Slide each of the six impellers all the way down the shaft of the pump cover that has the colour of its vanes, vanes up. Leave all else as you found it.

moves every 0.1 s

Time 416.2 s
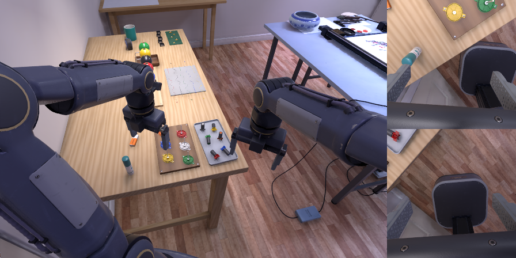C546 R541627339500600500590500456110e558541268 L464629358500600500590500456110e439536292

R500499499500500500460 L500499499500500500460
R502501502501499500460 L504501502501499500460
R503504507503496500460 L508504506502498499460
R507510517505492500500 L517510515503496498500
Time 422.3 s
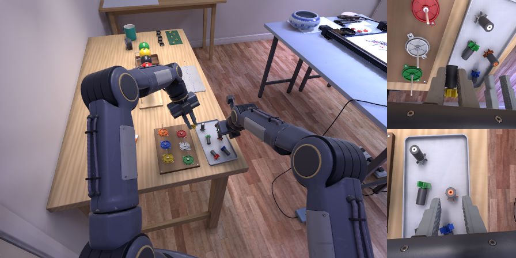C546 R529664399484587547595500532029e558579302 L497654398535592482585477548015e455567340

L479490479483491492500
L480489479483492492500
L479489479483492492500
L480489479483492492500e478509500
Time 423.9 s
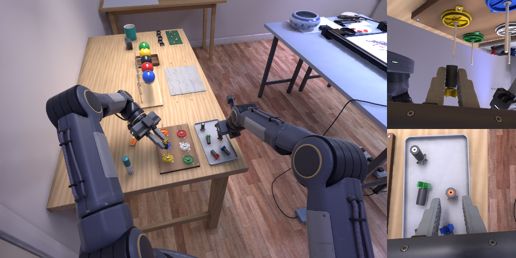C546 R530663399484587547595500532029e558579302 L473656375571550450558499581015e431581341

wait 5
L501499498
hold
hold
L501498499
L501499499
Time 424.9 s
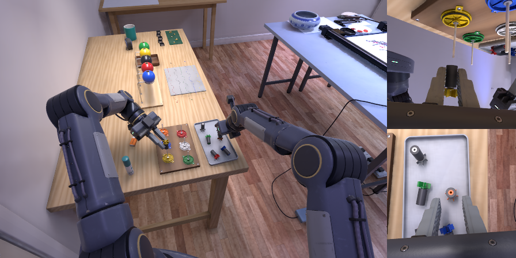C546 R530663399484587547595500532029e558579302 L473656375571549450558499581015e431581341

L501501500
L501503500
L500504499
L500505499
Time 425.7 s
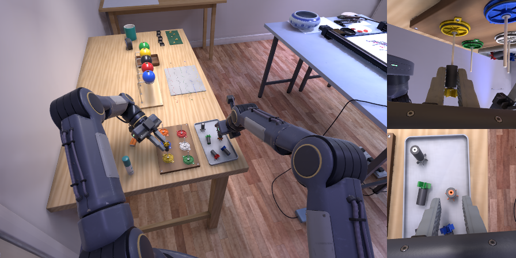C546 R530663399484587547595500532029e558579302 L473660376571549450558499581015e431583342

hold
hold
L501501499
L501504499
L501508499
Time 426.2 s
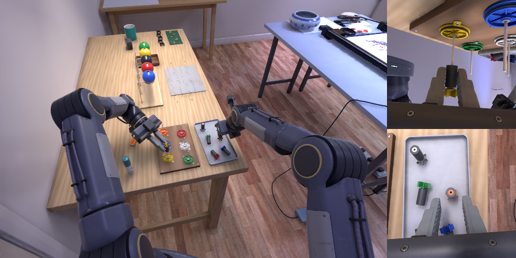C546 R530663399484587547595500532029e558579302 L473661376571549449558500581015e431584342

L501512499
L501515499
L501516499
L501515499
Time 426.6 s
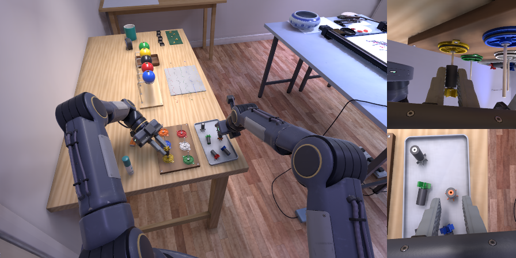C546 R530663399484587547595500532029e558579302 L473667376571549449558499581015e431588344

L501514499
L501511499
L501507499
L501503499
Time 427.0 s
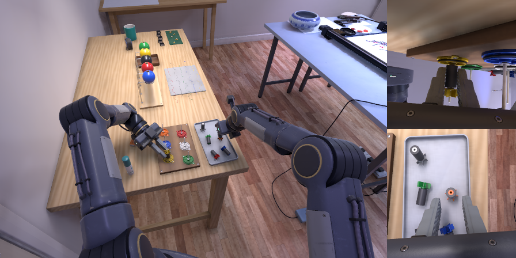C546 R530663399484587547595500532029e558579302 L473671376571549449558499581015e431591345

hold
hold
L501501499500499500510
L501501499500499500508
hold
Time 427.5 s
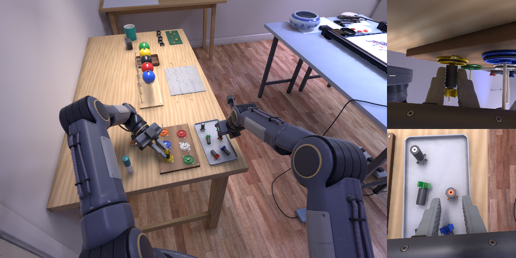C546 R530663399484587547595500532029e558579303 L473671376571549450558500582015e431592345

hold
hold
hold
hold
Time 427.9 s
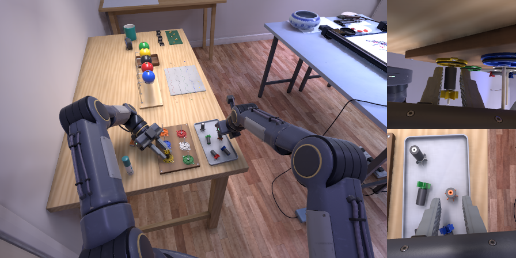C546 R530663399484587547595500532029e558579302 L473672376571549450558500582023e431592345

hold
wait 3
R500501500 L498496500
R499504502 L495492502
R498509504 L491486505
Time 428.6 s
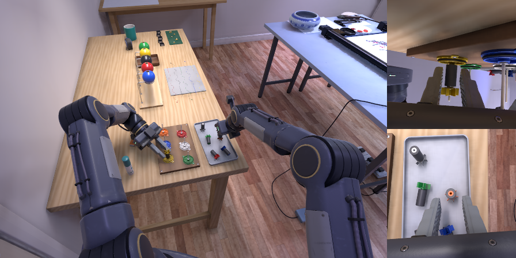C546 R529664400484587547595500532029e558580303 L472670376571549450558499582023e431591345

R498513506 L488482508
R498514507 L486479509
R498514506 L487479508
R498510504 L490484506
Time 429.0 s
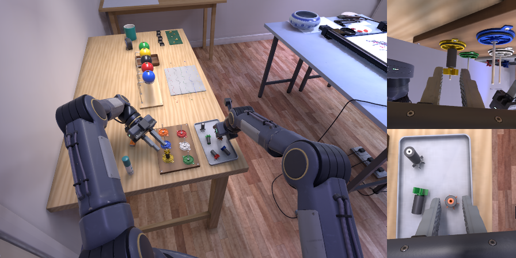C546 R528670403484587547595500532029e556586305 L467663380571549450558500582023e430590344

R499507503 L493489504
R500503501501500501500 L497494501
L499497499
hold
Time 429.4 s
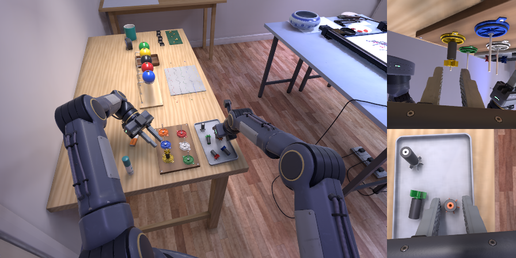C546 R528672404483586548595500532029e556589306 L465660381571549450558500582023e430590344

R500498499500500500471
hold
hold
R500499498
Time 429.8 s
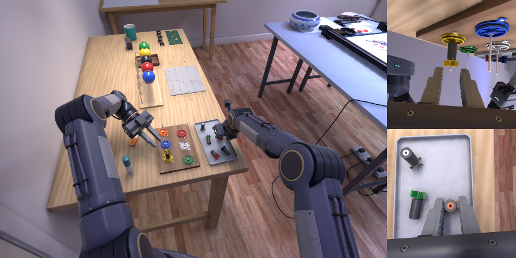C546 R528672404483586547595500532019e556589306 L465660381571549450558500582023e430590344

hold
hold
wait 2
R499491498499500501500 L503496500502499500513
R498482498499501504500 L506491501503496500500
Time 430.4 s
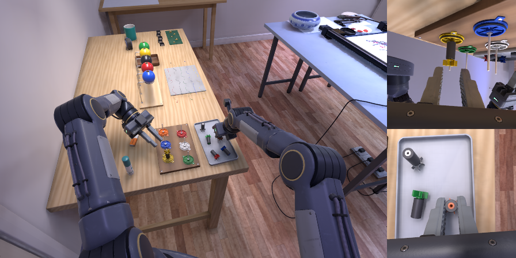C546 R528670403483587547595501532015e556588306 L466659382572549451557498582023e430589344

R495478498497501508500 L510484502506492499500
R493481496495502513500 L513479504508488499500
R491484496493502516500 L516476506510486499500
R490485496493503517500 L517474507511485498500
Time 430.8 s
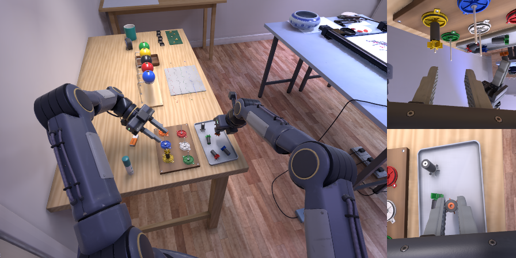C546 R524663403468586541593521529015e561588306 L471651384579553470542488590036e428577338

R489486496493503518500 L517473507511485498500
R488486495492503518500 L517472507511485498500
R489486495492502518500 L518473507510485498500
R489486496493502518500 L517473507510485498500
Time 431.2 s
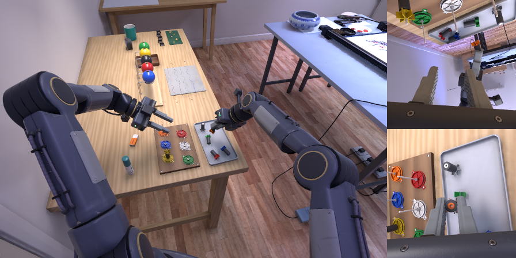C546 R519657402449579533586547521015e565593307 L478640388585553496521473594036e427564328

R490486496493503518500 L517474506511485498500
R489485495493503518500 L517473506511485498500
R488485495492503518500 L517474506511485498500
R488486495493502518500 L515476506509487498500
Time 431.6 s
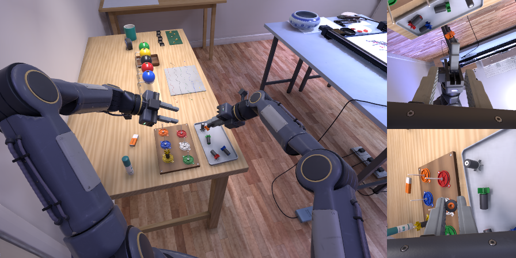C546 R515652401433569529574566513015e568598307 L484631390585550519503460592036e428554317

R489486496493502518500 L511482504507490499500
R490485496493503518500 L507488502505494499500
R489485495492503518500 L503494500502497500500
R489485495492503518500
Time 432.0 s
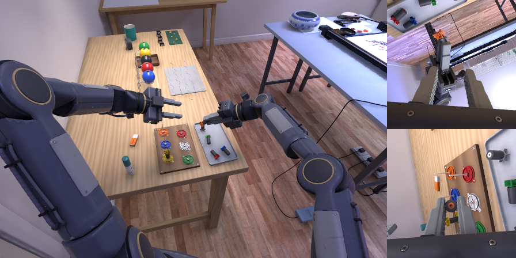C546 R510646399417550525552585501015e570603308 L487626392582547531493454588036e429550313

R489486495492502519500
R489486496493503519500
R489485496493503518500
R489485495493503518500 L501499498
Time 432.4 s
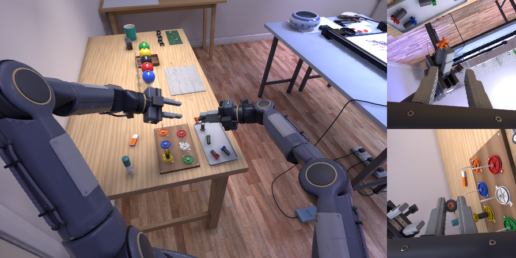C546 R506641398408533524531595491015e573608308 L487626392582547531493454588036e429550312

R489485495493502518500
R490485495492503518500
R489485495492503518500
R490485495493503518500
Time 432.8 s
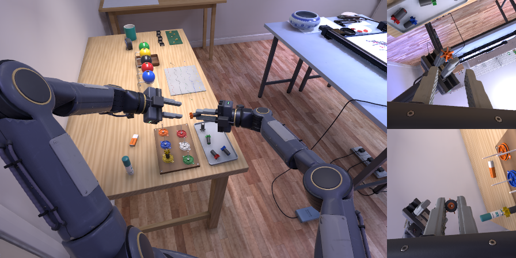C546 R501635397404509526503597478015e576612307 L487626392582547531493454588036e429550312

R490486496493502518500
R491487496494502516500
R493490496495502512500
R496492497497501508500
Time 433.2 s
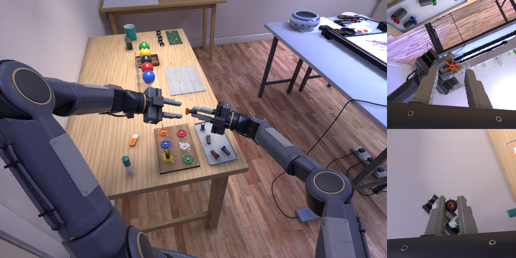C546 R497630396404491528483594470015e578617307 L487626392582547531493454588036e429550312

hold
R500498498500500501500
hold
hold
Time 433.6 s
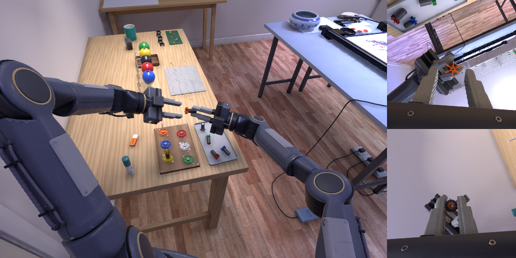C546 R497630396405490528481593470015e578617307 L487626392582547531493454588036e429550312

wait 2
L504499500
L508500502
L513503504501500500500
L514506504
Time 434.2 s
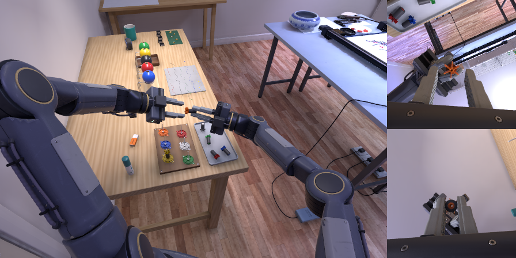C546 R497630396405490528481593470015e578617307 L489626393582547531493454588036e429551314

L513506503
L509504502
hold
hold
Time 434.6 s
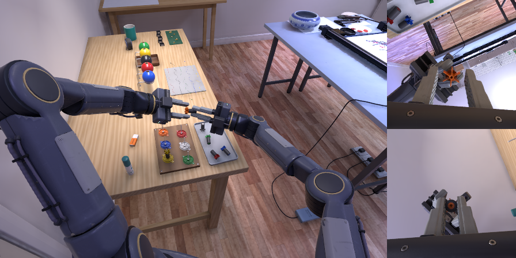C546 R497630396405490528481593470015e578617307 L494629394583547531493453588036e430552317

hold
L500499498500499500464
hold
L501499499500500500500
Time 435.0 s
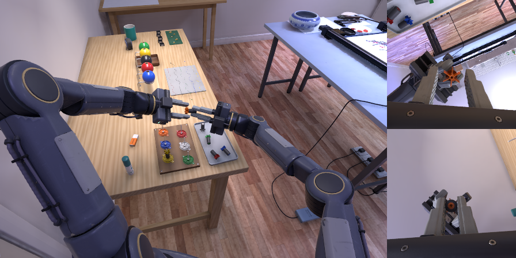C546 R497630396405490528481593470015e578617307 L494629394582547532492453588036e430552316

hold
hold
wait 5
R500499498500500500514
hold
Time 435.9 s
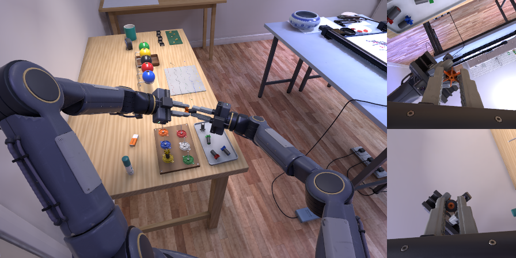C546 R497630396405490528481593470015e578617307 L494629395582547531493453588021e430552317

hold
hold
hold
R501499499
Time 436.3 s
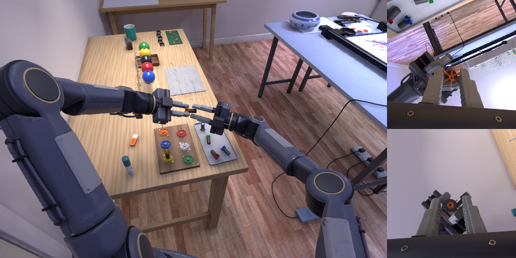C546 R497630396405490528481593470029e578617307 L494629395582547532493453588021e430552317

R507499497 L496499498500500501500
R518498493 L488499498500501504500
R530494488 L483501500499501509500
R538488485 L484505503498502514500
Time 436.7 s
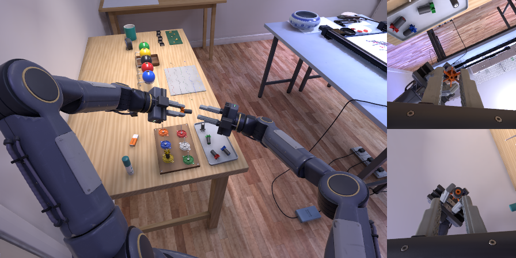C546 R505629393405490529481593470029e584616305 L489630395578554530498454589021e430551315

R537485485 L486508506497502518500
R528487488 L486510508497502520500
R516491492 L486511509498502521500
R506496496 L486511508498502521500
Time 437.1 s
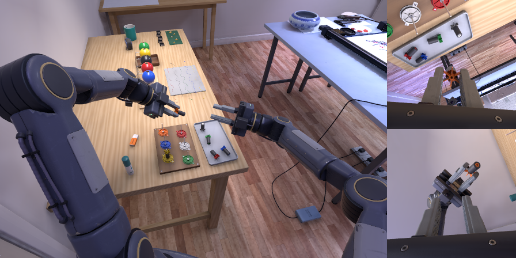C546 R515624389405490529481593469029e594611300 L483634399561575525513459590021e436549317

L486511508497502521500
L486510508497502521500
L486511508497502521500
L486511508498503521500
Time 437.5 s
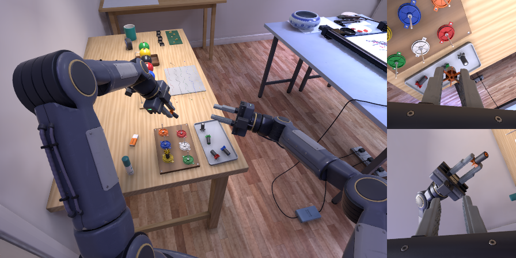C546 R515624389405490528481593470029e594611300 L477639402537590520527469591021e444550321

L486511508498503521500
L486511508497502521500
L487510508497502520500
L486510508497502520500
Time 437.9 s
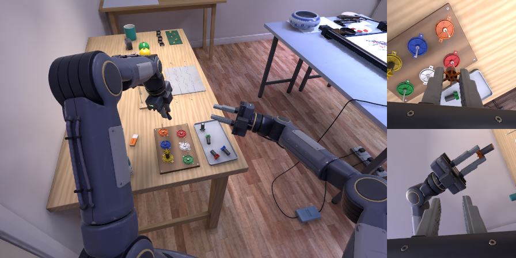C546 R515624389405490528481593470029e594611300 L472643406514598516536480591021e453552326

L486510508498503521500
L486510508498503521500
L488509507498502519500
L490509506498501515500
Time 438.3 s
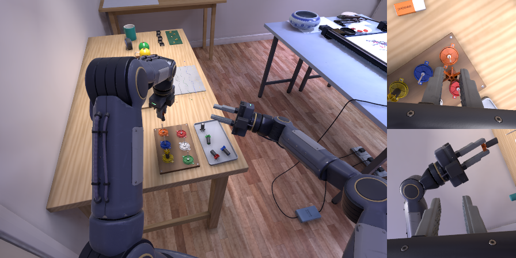C546 R515624389405490528481593470029e594611300 L466648410483598512544496590021e464557332

L494508503499501510500
L497508501
L499506499500500502500
hold
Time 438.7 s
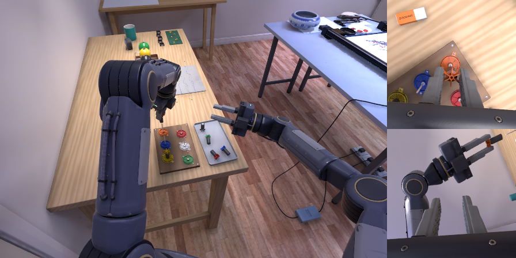C546 R515624389405490528481593470029e594611300 L464652411477597511544500590021e468560334

hold
L500499499
hold
L500500498
L501502498
L501503499
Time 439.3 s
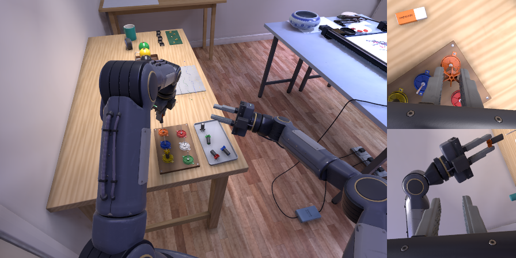C546 R515624389405490528481593470029e594611300 L464652411477597511544500590021e468560334

L501504499
L500504499
L500506498
L500505499
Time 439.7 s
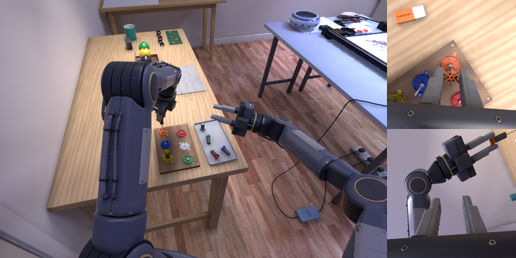C546 R515624389405490528481593470029e594611300 L464655411477597511544500590021e468561335

hold
hold
hold
L501500499e497501502
L501503499e498503503
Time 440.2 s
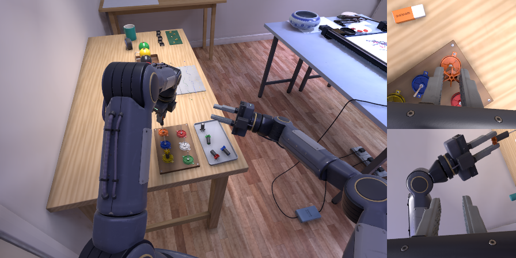C546 R515624389405490528481593470029e594611300 L464656411477597511544500590021e468561336

L500508499501501500500
L500513499
L500515499
L500516499
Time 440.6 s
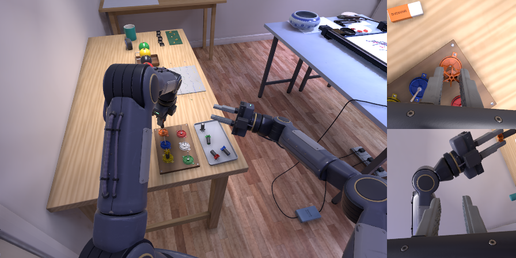C546 R515625389405490528481593470029e594611300 L464660411477597512545500589021e468563337

L500515499
L500514499
L500510499
L500506499
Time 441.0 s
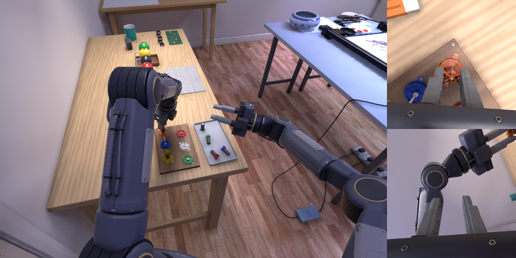C546 R515625389405490528481593470029e594611300 L464667411477597512545500589021e468566339

hold
L500502499
hold
hold
L500502499500500500515
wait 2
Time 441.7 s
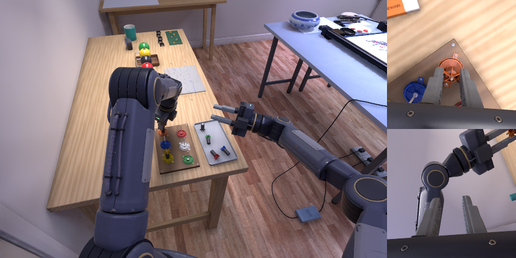C546 R515625389405490528481593470029e594611300 L464667411477597512545500589021e469566340

hold
hold
hold
hold
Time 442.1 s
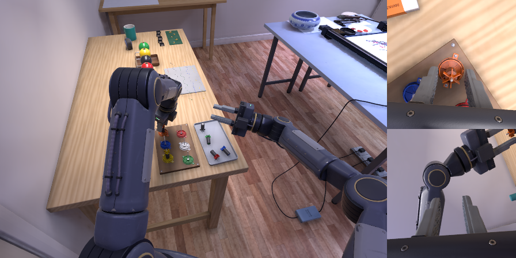C546 R515624389405490528481593470029e594611300 L464668411477597512545500589036e469566339

hold
hold
R508498501501502499507 L502490498
R517497504503504498500 L504480497500500500487
R531495509505508496500 L511472493500502501500
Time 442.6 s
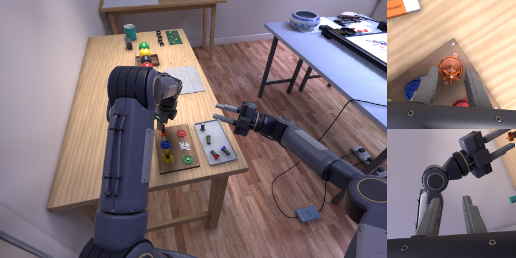C546 R518624390405491531482594472035e596611299 L465664411477597512545500589036e469564338

R542494513506510494500 L519470489500505502500
R552492516508513492500 L531473482501509503500
R555492517508513492500 L540481476501512504500
R555492517508514492500 L547495472500514504500
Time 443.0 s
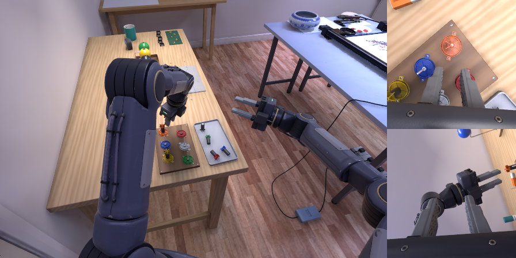C546 R537622397411496545487598484036e602607294 L476654404475596516554500584023e473556331

R555492517508514492500 L549507472500515505500
R551493516508513492500 L547515473500515505500
R547493515508512493500 L548516472501515504500
R536495512506509495500 L548516472501515504500e528503492
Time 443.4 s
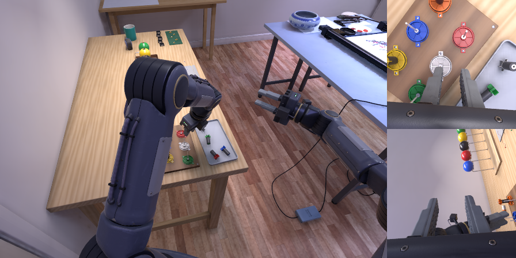C546 R556619403419499559496600495036e606605291 L494658395473594521569504572023e484554326

R524496507504506497500 L549516472500515504500
R510498503501503498500 L546515474500514504500
L543514474501513504500
L533511480501510503500
